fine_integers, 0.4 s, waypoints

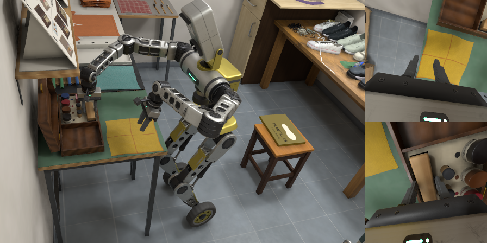R 559 -204 854, 0 0 -100, 98 -17 0, 44. L 413 110 974, 34 -5 -94, -17 -99 0, 38. Base. Camera 885 1103 1965, -43 -63 -65, -88 46 14
55874,-20389,85387,24044,20161,-45,4416,41320,11038,97360,30584,-2594,5419,3844,0,0,0

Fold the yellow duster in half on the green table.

54908,-17269,90022,26632,16739,10,3824,39101,8169,94158,30875,-2619,3954,3844,-11,4,2
